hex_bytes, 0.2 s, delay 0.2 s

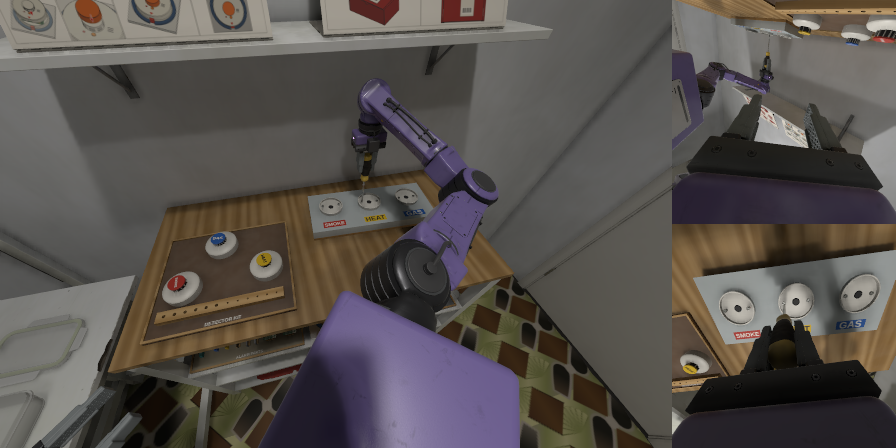R 98 435 628, 0 100 0, 97 0 25, 30. L -344 452 10, 46 6 89, -89 1 46, 60. Base. Head -62 49. Camera 645, 0 76 66, 100 0 0

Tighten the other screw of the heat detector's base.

80180781F7FE802A6CC838008008008008008005B8800800800800800
